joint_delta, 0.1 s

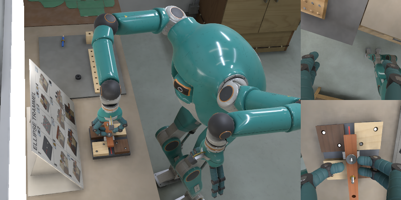R joints 131 29 -92 80 108 -79 92, 502 69 58, 0 0 -100, 96 -28 0, 24, tips 0 -21 130, 12 19 131, -12 21 131. L joints 67 133 -30 107 -53 94 -78, 353 463 238, 0 0 -100, 0 -100 0, 126, tips 0 75 145, 12 -74 147, -12 -74 147. Torso joints 377. Base. Camera 929 986 1339, -37 -57 -73, -89 46 9

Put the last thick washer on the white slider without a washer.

R529540493540525497529501t500500500i500500500m500500500 L500501502500501501501500 B500500500
